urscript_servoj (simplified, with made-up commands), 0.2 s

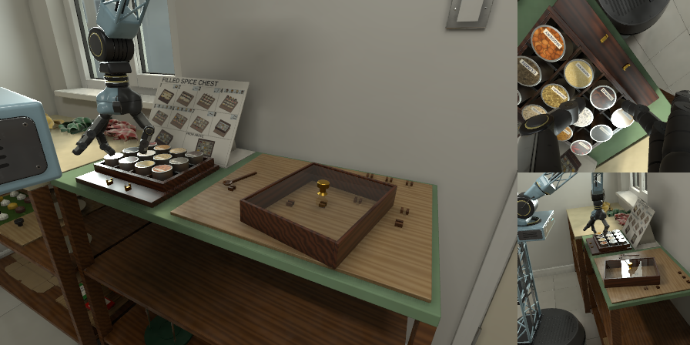R joints -2 53 50 120 -65 40 -51, 463 375 102, -2 3 -100, -84 54 3, 63, tips 0 -44 176, 30 121 161, 0 42 178, -30 124 158. Torso joints 577. Base. Camera 94 -457 381, 69 60 -40, 66 -76 0
servoj([-0.0381, 0.9295, 0.8649, 2.0984, -1.1415, 0.6935, -0.8869])
rq_move(149)
set_thumb([0.000, -0.044, 0.176])
set_index([0.030, 0.121, 0.161])
set_middle([0.000, 0.042, 0.178])
set_ring([-0.030, 0.124, 0.158])
set_torso([0.577])
set_base([0.000, 0.000, 0.0000])

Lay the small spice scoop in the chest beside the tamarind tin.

servoj([-0.0305, 0.9230, 0.8762, 2.0976, -1.1256, 0.7035, -0.8993])
rq_move(148)
set_thumb([0.000, -0.045, 0.176])
set_index([0.030, 0.124, 0.157])
set_middle([0.000, 0.043, 0.178])
